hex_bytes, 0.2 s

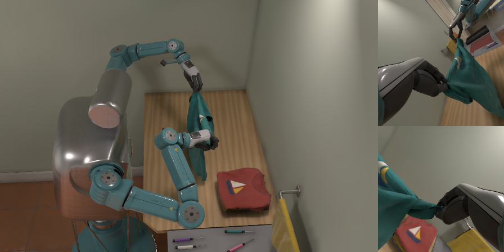R 97 1140 1023, 42 89 16, 84 -45 32, 2, tips 15 43 121, 21 60 124, 4 60 124. L 48 1139 1381, 24 93 -28, -57 37 73, 0, tips 16 -43 123, 22 -56 125, 5 -52 124. Base. Camera 2220, 1 71 71, 100 -2 0

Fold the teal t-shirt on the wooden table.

7ED8417937BA7EA81BFFF8008008008008008008008008007D280577E84D7A3737FFF8008008007FE80E805800800800800800800
